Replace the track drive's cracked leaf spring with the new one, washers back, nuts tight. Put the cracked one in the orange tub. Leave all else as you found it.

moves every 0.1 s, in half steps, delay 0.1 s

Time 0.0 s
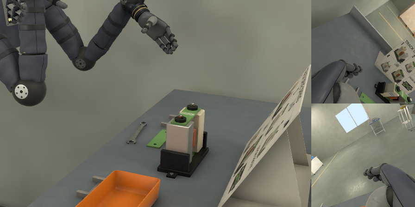C518 R433539543571536440436498423096t515488623i521606624m504606625r487607622l472604602e413602582 L504578657503533406412456482096t515512623i521394624m504394625r487393622l472396602e433613722

hold
B504500497
B514500490
B528500481
B541499472
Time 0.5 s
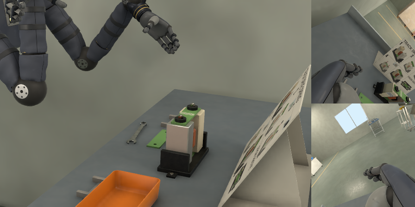C518 R434538541570536439435498424096t515488623i521606624m504606625r487607622l472604602e415602581 L507577654501533405411457484096t515512623i521394624m504394625r487393622l472396602e436613720

L510506494 B551498464
R506504493 L506504493 B558498460
B561498459
B561498458
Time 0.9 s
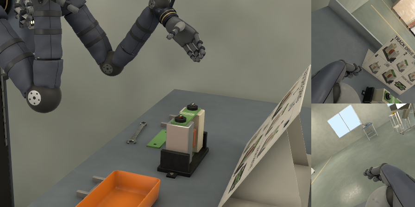C518 R443539526563536431427498432096t515488623i521606624m504606625r487607622l472604602e426602569 L528578630491533406410456493096t515512623i521394624m504394625r487393622l472396602e461613705

B558498460
B551498465
R498498502 B540499472
B527499482
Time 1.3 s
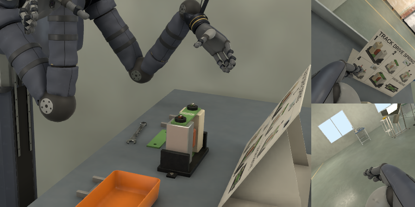C518 R449539509555537425420498441096t515488623i521606624m504606625r487607622l472604602e438602554 L546578602480533408410456504096t515512623i521394624m504394625r487393622l472396602e489613685

L494494509 B514500492
R494496509 L494494509
hold
hold
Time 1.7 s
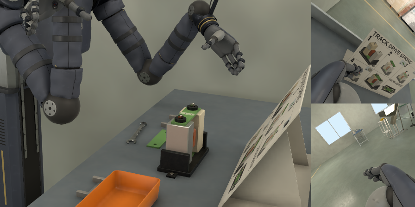C518 R450539506553536423418498442096t515488623i521606624m504606625r487607622l472604602e441602549 L549578597478533408410456506096t515512623i521394624m504394625r487393622l472396602e497613678

hold
hold
hold
hold
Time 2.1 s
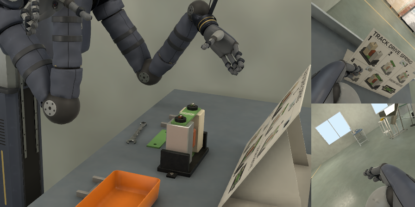C518 R451539506553536423418498442096t515488623i521606624m504606625r487607622l472604602e441602549 L549578597478533408410456506096t515512623i521394624m504394625r487393622l472396602e497613679

hold
hold
hold
Rm500497500
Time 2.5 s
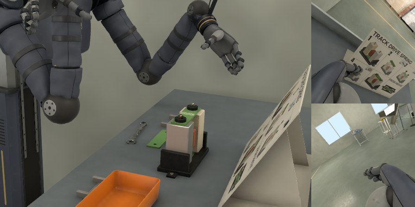C518 R450539506553536423418498442096t515488623i521606624m504606625r487607622l472604602e441602549 L549578597478533408410456506096t515512623i521394624m504394625r487393622l472396602e497613679

Ri498500500m500480498r500487501l500497502
Ri496500500m501453483r500460494l502476507
Ri495500500m502446459r502440468l506444494
Rm502463455r503452451l507441464
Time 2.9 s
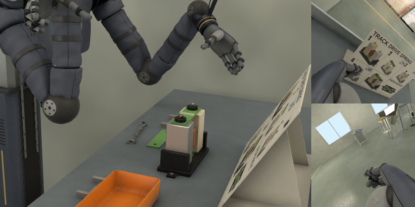C518 R450539506553536423418498442083t515488623i518605624m505567614r487575619l473586609e441602549 L548578598478533408410456506096t515512623i521394624m504394625r487393622l472396602e497613679

Ri498500500m501487470r502479456l504466454
Rr501496477l501494469
Rm500500496l500501488
hold
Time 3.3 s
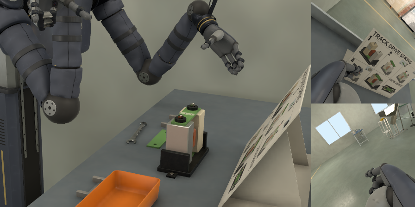C518 R450539506553536423418498442072t515488623i515605624m506544575r490540568l478539563e441602549 L548578598478533408410456506096t515512623i521394624m504394625r487393622l472396602e497613679

Rr500500499
R497496497496502501500l500500498
R492488492491506504500
R487480487486510507500
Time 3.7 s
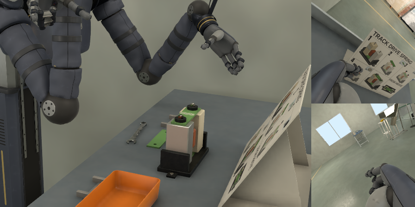C518 R450538506552535422418496443072t515488623i515606624m506544574r490540567l478539560e441602549 L549578598478533408410456506096t515512623i521394624m504394625r487393622l472396602e497613679

R484472482479512510500
R482464482474514515500e472506477
R480456481467518517500e464506476
R479448483461520520500e454506469
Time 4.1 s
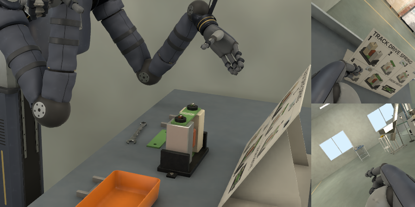C518 R446531501541526413414480454072t515488623i515606624m506544574r490540567l478539560e436603545 L548578597478533408410456506096t515512623i521394624m504394625r487393622l472396602e497613679

R482440488456520525500e447504464
R489432493452520530500e440500458
R498428502447522535500e432496456
R510426512442520540500e426494455
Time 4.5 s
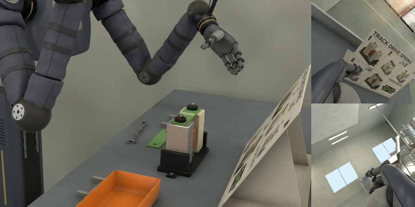C518 R442516499524501403416451479072t515488623i515606624m506544574r490540567l478539560e425603537 L548578597478533408410456506096t515512623i521394624m504394625r487393622l472396602e497613679

R526428522436518547500e418490455
R546434531434518555500e414482454
R565448539433516561500e410472453
R587470544434510567500e407466457
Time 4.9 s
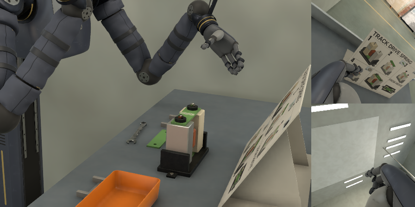C518 R449500504517464408440422520072t515488623i515606624m506544574r490540567l478539560e409601527 L548578597478533408410456506096t515512623i521394624m504394625r487393622l472396602e497613679

R610500547444484559500e429472470
R630528553463446545500e464486486
R636552559483422539500e486496497
R633568564497412540500e492500500
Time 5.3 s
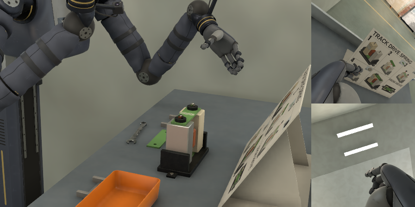C518 R475501516552446433464416540072t515488623i515606624m506544574r490540567l478539559e396596521 L548578597478533408410456506096t515512623i521394624m504394625r487393622l472396602e497613679

R624586571507410544500e494500501
R612596578512410546500e498500502
R597592589516414547500e510502502
R585584599518418549500e522502503
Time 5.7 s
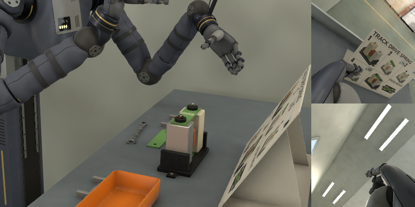C518 R502521534594473480475404515072t515488623i515606624m506544574r490540567l478539559e395596521 L548578597478533408410456506096t515512623i521394624m504394625r487393622l472396602e497613679

R572580598513428552500e527498498
R556576588492448554500e525486489
R541576573474466554500e522476484
R531580552466476552500e518472482
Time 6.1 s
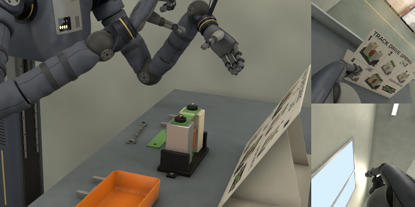C518 R517540555597511524509401510072t515488623i515606624m506544574r490540567l478539559e401596521 L549578598478533408410456506096t515512623i521394624m504394625r487393622l472396602e497613678

R525586534466484552500e517468479
R518586520468490552500
R512584501470498553500
R505580487472504551500
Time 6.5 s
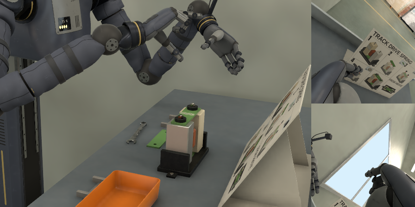C518 R521560561582552525543417535072t515488623i515606624m506544574r490540567l478539559e404590517 L549578597478533408410456506096t515512623i521394624m504394625r487393622l472396602e497613679

R499574477475508548500
R493566468476510544500
R490556461477514540500e510480490
R489548459480516536500e513486495
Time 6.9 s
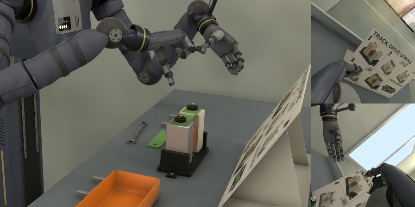C518 R520577555560580507570444544072t515488623i515606624m506544574r490540567l478539559e407584514 L548578597478533408410456506096t515512623i521394624m504394625r487393622l472396602e497613679

R486540460483516531500
R484532460486516528500
R484526462487516524500
R487520468489514520500
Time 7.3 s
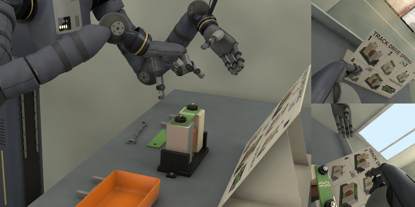C518 R516585545540591491585467540072t515488623i515606624m506544574r490540567l478539559e408581513 L549578597478533408410456506096t515512623i521394624m504394625r487393622l472396602e497613679

R488514473490512516500
R490510479493510511500
R493506486496506507500
R495502493497502503500
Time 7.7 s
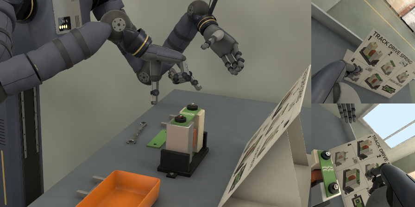C518 R513589539529594483591478534072t515488623i515606624m506544574r490540567l478539559e409578512 L549578597478533408410456506096t515512623i521394624m504394625r487393622l472396602e497613679

hold
hold
R503504505505510503500t500501500i500499500
R506508510511518507500t500510502i500491502
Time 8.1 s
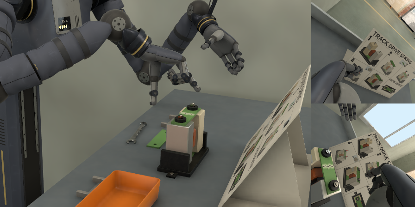C518 R513589539528594482592479533072t515488623i515605624m506544574r490540567l478539559e409578511 L548578597478533408410456506096t515512623i521394624m504394625r487393622l472396602e497613679

R508510512512524509500t500513501i500488501
R509510514514528509500t500513499i500485496
R509510514516532510500t500511494i500488492
R507512514516532512500t500511487i501487483
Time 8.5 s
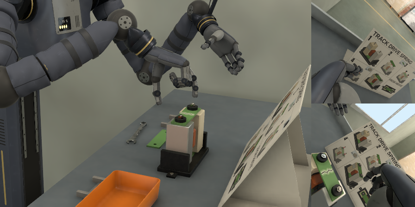C518 R514591542518598488598483513048t515503624i515588623m506544574r490540567l478539559e414580513 L549578597478533408410456506096t515512623i521394624m504394625r487393622l472396602e497613679

R509512514514532511500t501511485i501489487
R509512514511530513500t501510488i501490492
R509512514511530513500t501512494i501490498
R508512512510530512500t500508498i500495500
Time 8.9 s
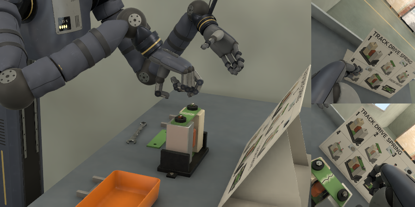C518 R516594545507600495599492488026t517518607i517573608m506544574r490540567l478539559e422582517 L548578597478533408410456506096t515512623i521394624m504394625r487393622l472396602e497613679

R506510511508524510500t501509499i501495500
R504506509507518508500t500499500i500498500r500501499
R503504505503510505500t500503498i501492496m500500498r500501498l501501498
Rt500501500i500498500m500500501r500501500l501500500
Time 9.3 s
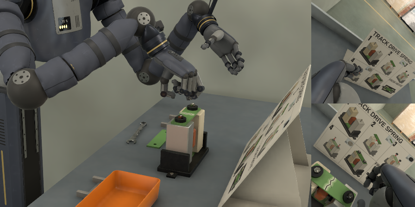C518 R517596547500600500596500472016t517525606i517567607m506544574r490540566l478539559e428583520 L549578598478533408410456506096t515512623i521394624m504394625r487393622l472396602e497613679

Rt501503500m500500501r500500501
Rt500503499i500497500m500500501r500499500
R500502500500498500500t500501500i500501500r500499500
R502518502500492500500t500500501
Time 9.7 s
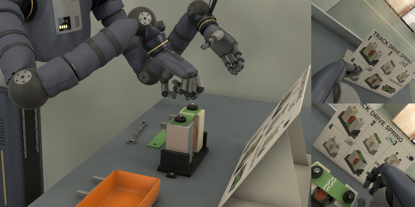C518 R517596547500600500596500471010t517529605i518563607m506543574r490540566l479539559e429583521 L548578597478533408410456506096t515512623i521394624m504394625r487393622l472396602e497613679

R503536505500486500500
R501548504498488500500
R502550502498492500500
R500542502500494500500
